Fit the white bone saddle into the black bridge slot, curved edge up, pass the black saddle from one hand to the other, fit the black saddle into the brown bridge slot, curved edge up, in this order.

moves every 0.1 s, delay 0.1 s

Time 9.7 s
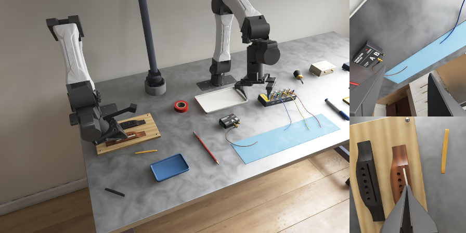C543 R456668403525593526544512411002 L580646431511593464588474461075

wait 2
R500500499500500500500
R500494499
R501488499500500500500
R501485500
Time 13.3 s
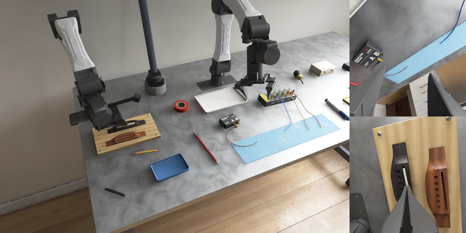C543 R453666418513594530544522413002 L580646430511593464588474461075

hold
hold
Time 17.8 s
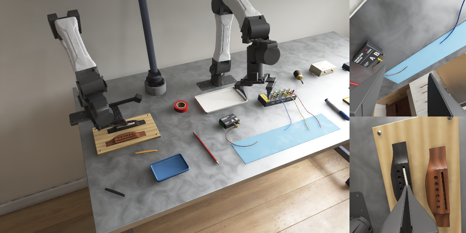C543 R452666418510595531544523413002 L580646431511593464588474461075

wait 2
R502504496491501498500
R503503503487501497500
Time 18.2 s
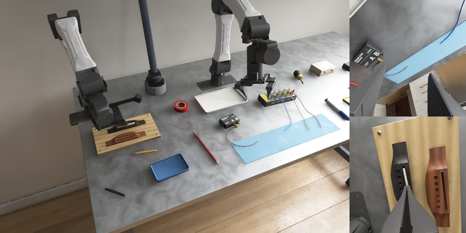C543 R453666418510595530544523413002 L580646431511593464588474461075

R503503504488501498500
R505501503
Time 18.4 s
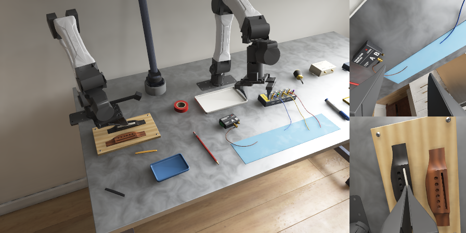C543 R453667419513597521544514411002 L580646431511593464588474461075

hold
hold
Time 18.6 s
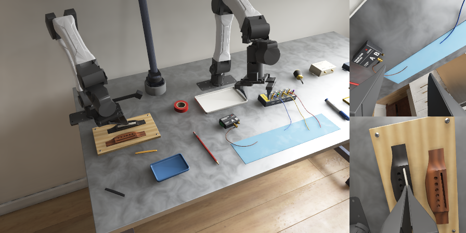C543 R453667419511598518543512411002 L580646430511593464588474461075

hold
R505501502502500495500
R505502502503500492500
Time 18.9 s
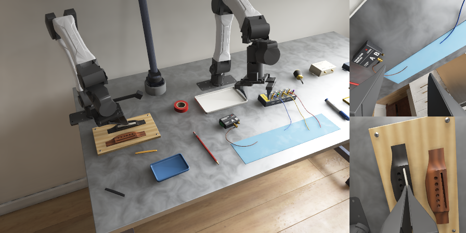C543 R453667419511598518543512410002 L580646431511593464588474461075

R504504502504500490500
R504504502505500490500
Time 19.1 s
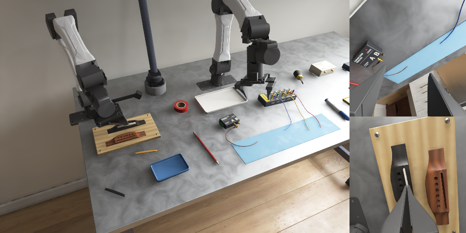C543 R453668419514597519543511411002 L580646431511593464588474461075

R502504502505501492500
R500504501
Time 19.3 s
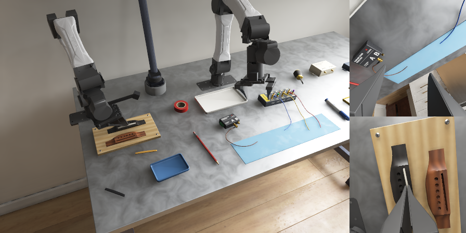C543 R453668419519596521544511411002 L580646431511593464588474461075

R499504501502500497500
hold
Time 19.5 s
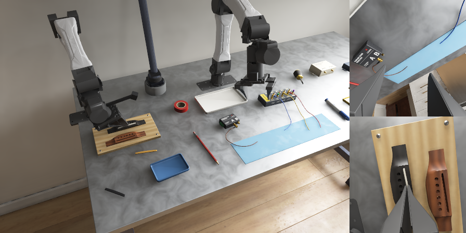C543 R454668419523595523544511411002 L580646430511593464588474461075

hold
hold
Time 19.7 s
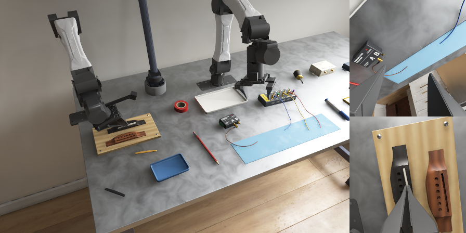C543 R454668419525594524544511411002 L580646431511593464588474461075

R499503501500500501512
R499501501
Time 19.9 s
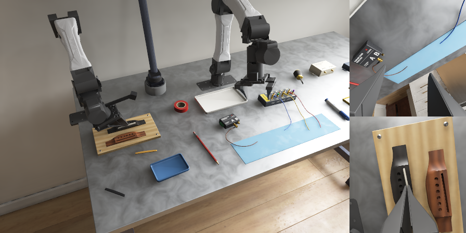C543 R454668419525594524544511411002 L580646431511593464588474461075

hold
hold
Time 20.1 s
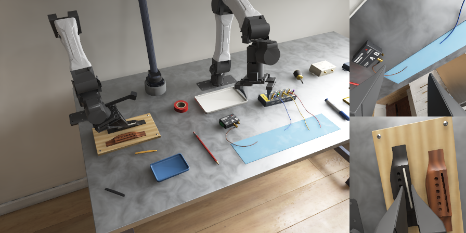C543 R454668419524594524543512411014 L580646431511593464588474461075

R499501500500500500500
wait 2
R499492497
R500483491500498500500
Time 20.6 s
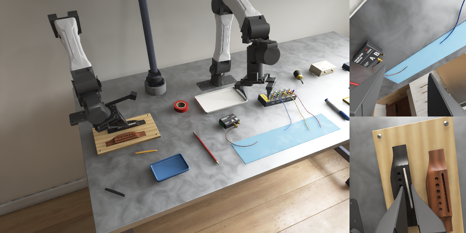C543 R454668419524594524544512411014 L580646431511593464588474461075

R501476473496490498500
R501476457492480495508
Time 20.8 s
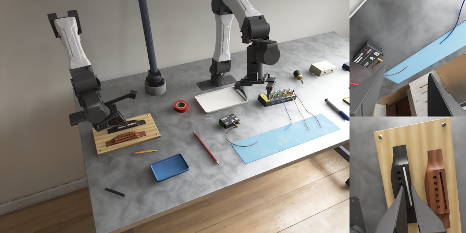C543 R453665418524594525544512411014 L580646431511593464588474461075

R501482451489471493500
R500492455488466493500
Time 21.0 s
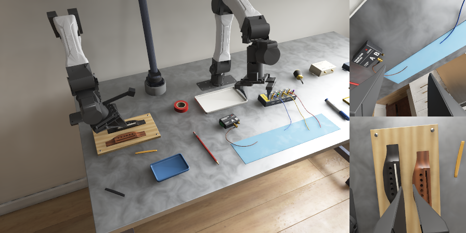C543 R454659407524594522559504419022 L580646430511593464588474461075

R500498458487463493500
R501500458486462493500
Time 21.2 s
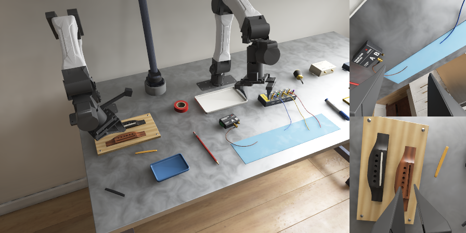C543 R454657401524595521572497431022 L580646431511593464588474461075

R502501458486462493500
R502503458486463493500
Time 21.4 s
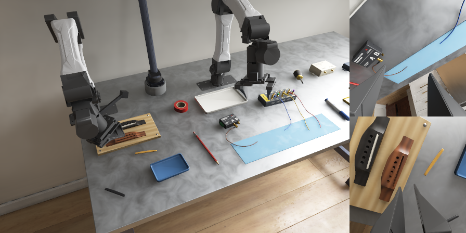C543 R454657394523595520587489453022 L580646431511593464588474461075

R501505460486463494500
R501506461485462494500
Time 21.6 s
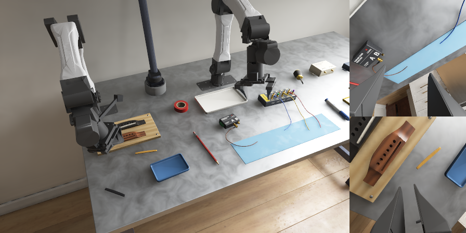C543 R454657387523596518596481477022 L580646431511593464588474461075

R502507462485462494500
R504508461485461495500
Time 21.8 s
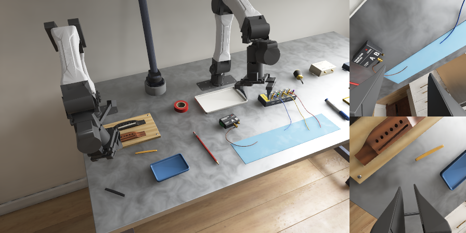C543 R454658380522596516597477504022 L580646431511593464588474461075

R504509461486461496500
R504510460486461496500
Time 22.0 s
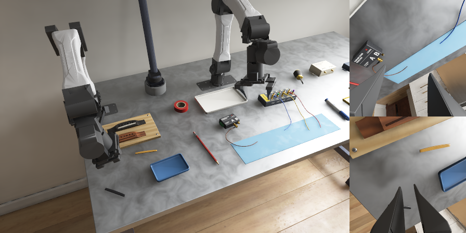C543 R454659374522597513592475531022 L580646431511593464588474461075

R503511461486462496500
R503513461486462497500
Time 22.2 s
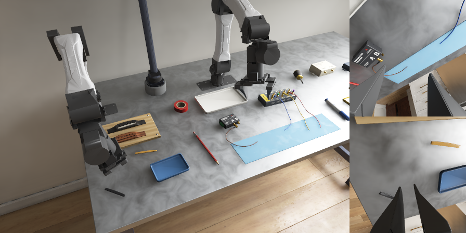C543 R455660367522597511579476556022 L580646430511593464588474461075

R503515464487464498500
R503518467488468498500
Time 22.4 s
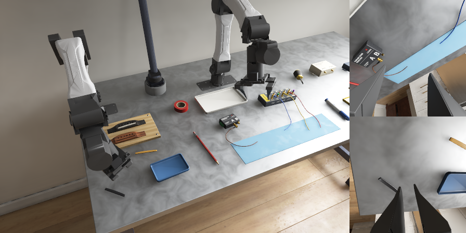C543 R455662360522597508562480576022 L580646431511593464588474461075

R502519476492479499500
R501518483495488500500
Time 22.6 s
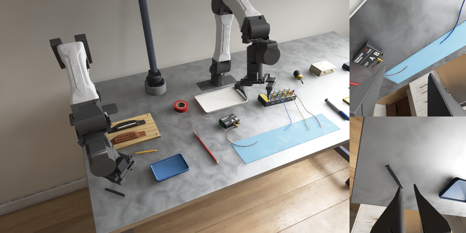C543 R455665353521598505543486589022 L580646430511593464588474461075

R501512491498495500500
R502506496
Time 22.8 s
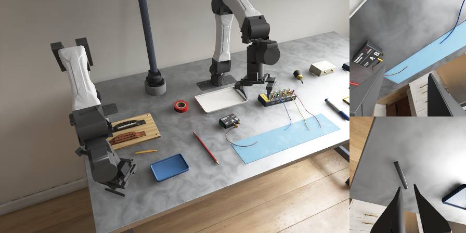C543 R455669350521598504534489594022 L580646431511593464588474461075

hold
hold
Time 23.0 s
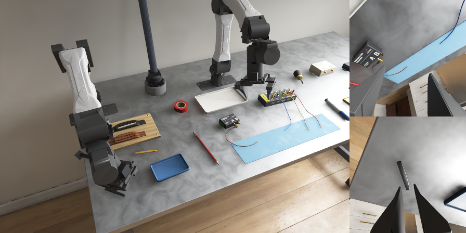C543 R456669349522598504533489594022 L580646431511593464588474461075

R505506494499499500500
R511510490
R511512490498499501500
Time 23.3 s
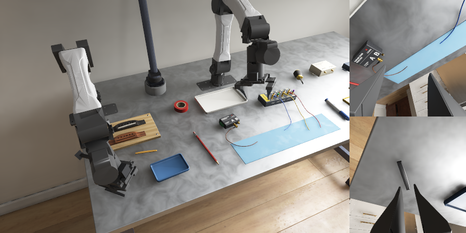C543 R456670349522598503533489594022 L580646431511593464588474461075

R509512493
R505508496
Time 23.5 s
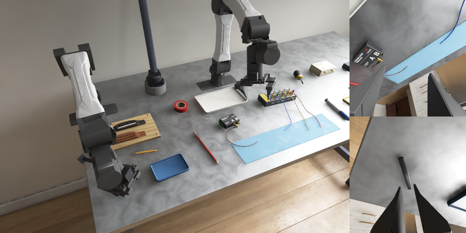C543 R458672347521598503532490594022 L580646430511593464588474461075

hold
hold
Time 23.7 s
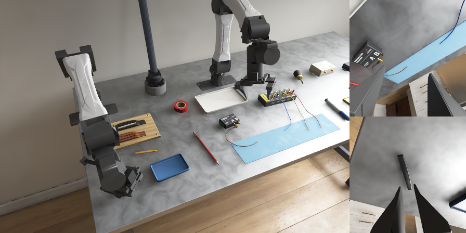C543 R459674346521598502532491594022 L580646431511593464588474461075

hold
R504506498
R506509498500500500500
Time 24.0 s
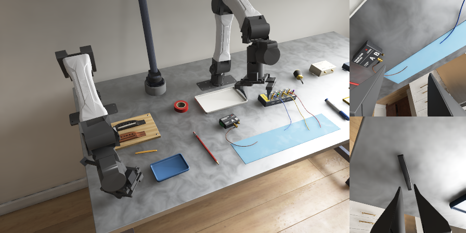C543 R459674346521598502532491594022 L580646431511593464588474461075

R506512498
R505515499
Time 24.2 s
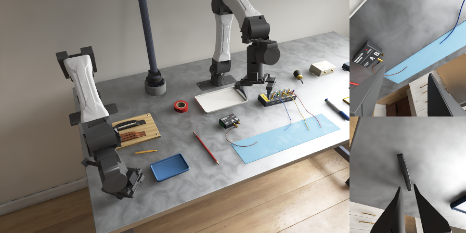C543 R460674346521598502532491594022 L580646430511593464588474461075

R505518499
R505520500501499500500
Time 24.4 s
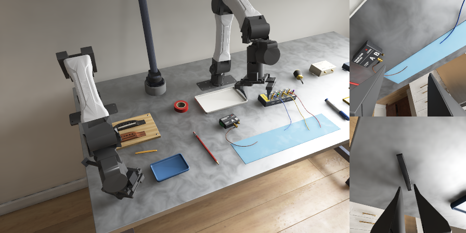C543 R460674346521598502532491594022 L580646431511593464588474461075

R505521500
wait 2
R505521500501499500478
hold
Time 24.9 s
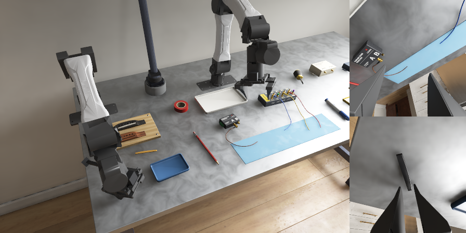C543 R460674346521598502533491594022 L580646431511593464588474461075

hold
hold
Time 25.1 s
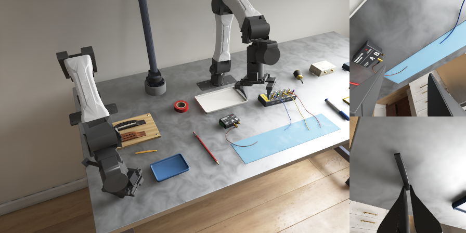C543 R460674346521598501533493594007 L580646431511593464588474461075

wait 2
R505513503 L495495497497495504460
R506503504 L487490493493490508460
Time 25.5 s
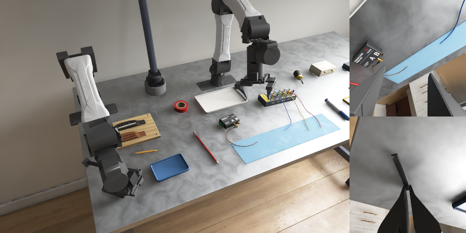C543 R460674346521598501533492594007 L580646431511593464588474461075

R509489507503502498500 L470484482490485511466
R513474509504507496500 L456480473489483514500
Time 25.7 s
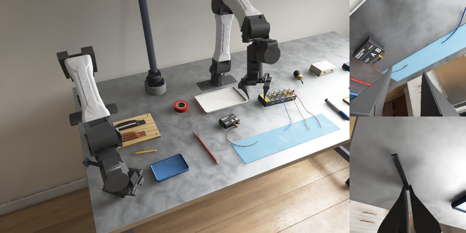C543 R461674346521598501532492594007 L578645429509592461592477467041

R516465512504513492500 L445480466489485514500
R518461513504518489500 L444484466491486514500
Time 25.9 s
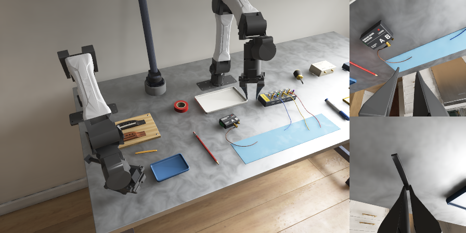C543 R463671348522597504536488593007 L570641425506590456597484480030

R518463514505521488500 L443488466493488513500
R519468514507521488500 L444489466494489513500
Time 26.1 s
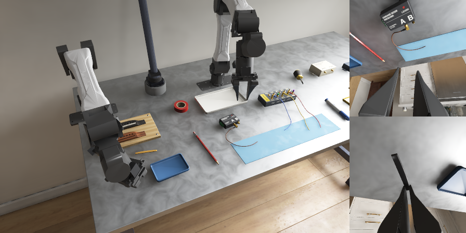C543 R466664351529596504546482587007 L559638418502587450599492490030

R518473514508520488500 L443490465495491512500
R516476514510520488500 L442491465496491512500
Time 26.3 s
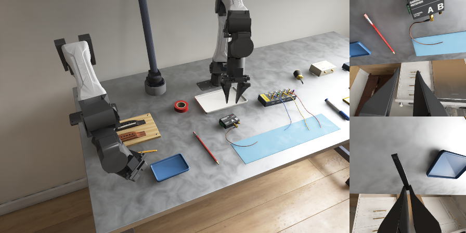C543 R470659353537593503556475579007 L548636412498585447600501498030

R514478515511520488500 L442493465496491513500
R514480515512520487500 L442495466496491514500
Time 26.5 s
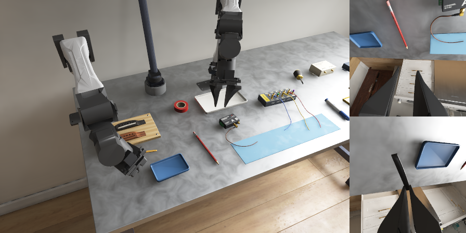C543 R473654356545589504563465569007 L537634405494583445599510503030

R515481515513519488500 L443498467497491514500
R516482514514518488500 L442499467498491515500
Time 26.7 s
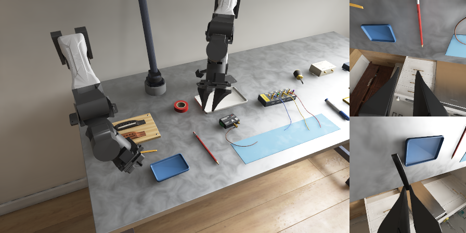C543 R477650360555584504570452553007 L523633397488580441597522510030

R516482515515517488500 L441502466498491516500
R516484516515516488500 L442504467498491518500
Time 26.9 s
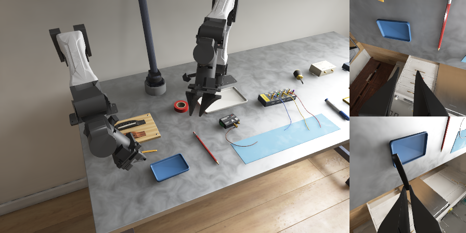C543 R479648361560580505571444543007 L514633392485579440594529515030

R516485517514514489500 L446508470500490519500
R514489517513512491500 L452511473501491521500
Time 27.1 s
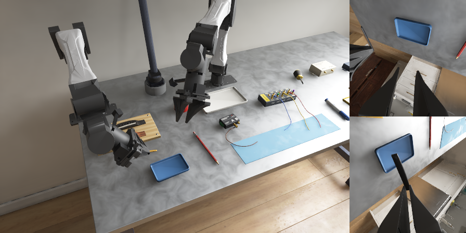C543 R482645365566575506570435529007 L503633386480576438589540520030

R508496512508507494500 L465512480501493518500
R502502507 L479510489501495513500
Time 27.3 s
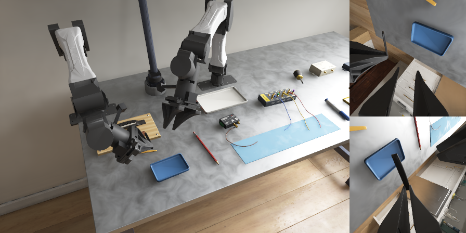C543 R485643368572570507568429517007 L493636381473573437581552526030

R500503504501500499500 L489507495
L495505499501499503500
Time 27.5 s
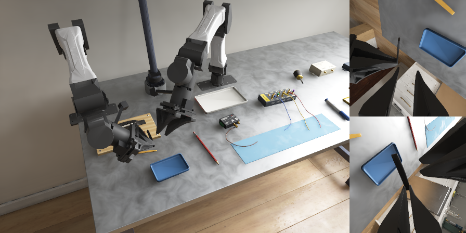C543 R485644369573568507567427513007 L489637378469570436575560529030

hold
R500498501
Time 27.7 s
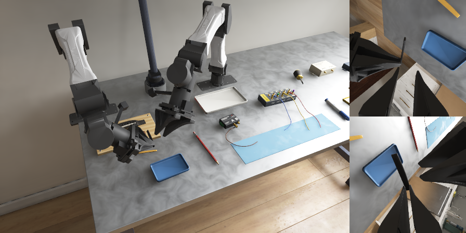C543 R486644370573568507567427513007 L489637378468569435573561530030

L496505501501501501488
R501498502500500499500 L491502502502502504500
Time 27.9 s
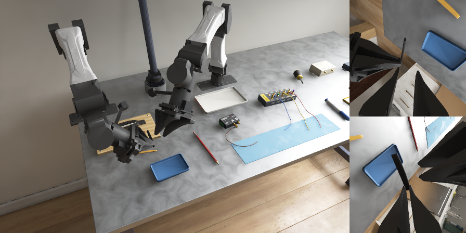C543 R485644369573568507567427513007 L488637378468570436573561530030

L484499504503504506500
L485500501
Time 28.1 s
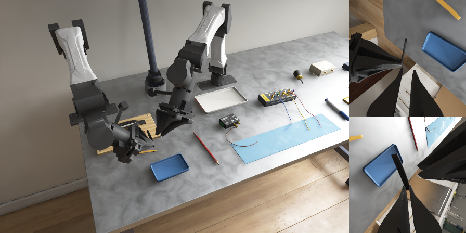C543 R485644369573568507567427512007 L487637378466569436572562530018

L488503498500501502500
L491505497
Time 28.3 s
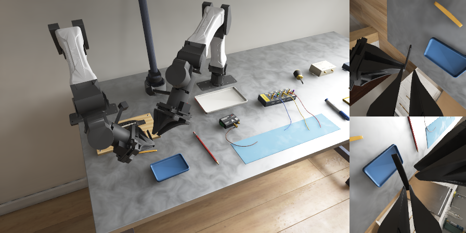C543 R485644370573568507567427512007 L485637378463569438571564529018

L493506497
L495506498
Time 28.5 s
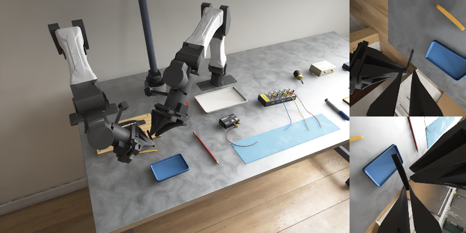C543 R485644370573568507567427512007 L483638378462569438570565529018

L497505498
hold
